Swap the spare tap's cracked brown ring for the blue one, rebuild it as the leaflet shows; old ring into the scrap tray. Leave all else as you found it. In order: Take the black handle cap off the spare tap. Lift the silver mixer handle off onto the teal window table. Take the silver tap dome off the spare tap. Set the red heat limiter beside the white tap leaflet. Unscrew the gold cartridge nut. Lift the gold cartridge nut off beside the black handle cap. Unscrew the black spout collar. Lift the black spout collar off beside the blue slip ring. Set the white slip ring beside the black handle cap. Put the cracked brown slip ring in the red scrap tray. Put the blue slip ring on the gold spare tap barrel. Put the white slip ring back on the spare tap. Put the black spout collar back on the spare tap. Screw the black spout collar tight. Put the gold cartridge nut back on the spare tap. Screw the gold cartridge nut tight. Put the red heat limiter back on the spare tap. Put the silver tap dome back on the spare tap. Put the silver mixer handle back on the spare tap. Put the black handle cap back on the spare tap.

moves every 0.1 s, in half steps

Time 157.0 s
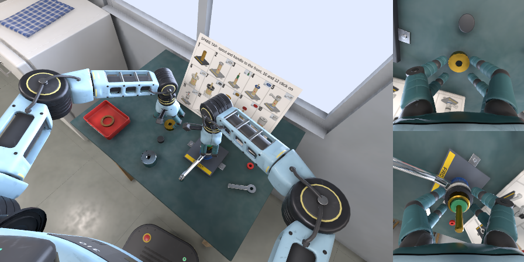C560 R519666327501600500500500600045t519469631i519530631m481531631r481469631e558597262 L482678360500600500404500529039t519527631i519473631m481473631r481526631e417600325

R500498498500420500500
R500498498500448500500
hold
hold
R500500496500496500500
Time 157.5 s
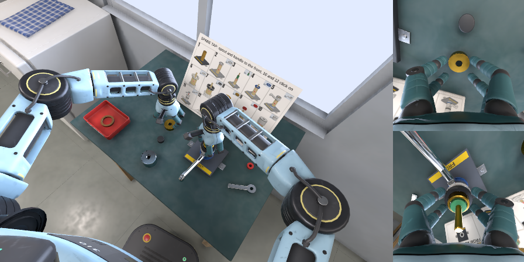C560 R519666328500600500465500594045t519469631i519530631m481531631r481469631e558597262 L482678360500600500404500529039t519527631i519473631m481473631r481526631e417600325

hold
hold
R500498498500504500500t500504501i500496501m500495500r500505501
R500498498500512500500
R500498498500540500500t500505500i500496500m500495500r500505500
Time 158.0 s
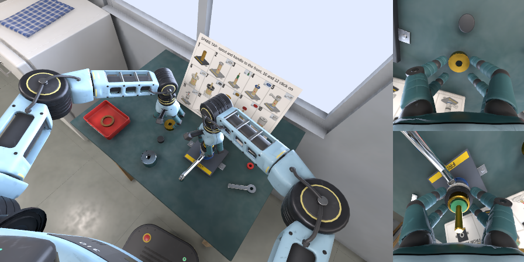C560 R519666327500600500466500594040t519472631i519528631m481528631r481472631e558597262 L482678360500600500404500529039t519527631i519473631m481473631r481526631e417600325

R500498498500574500500t500505500i500495500m500494500r500506500
R500500498500610500500t500503499i500496499m500496499r500504499
R500500498500634500500t500507498i500489497m500489497r500511497
R500500498500646500500t500511497i500483495m500482495r500517495e496494502 Le504502500
R500498496502652500500t500512497i500482495m500481494r500519494
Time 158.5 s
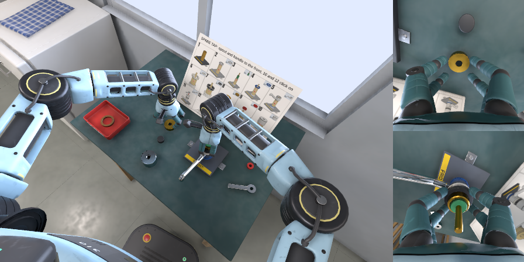C560 R519666327500600499532500595034t519475631i519525631m481526631r481475631e558597263 L482678360500600500404500529039t519527631i519473631m481473631r481526631e417600325

R500498496502654500500i500482495
R500498496502656500500
R500498496500656500500
R500498498500656500500
R500498498500656500500
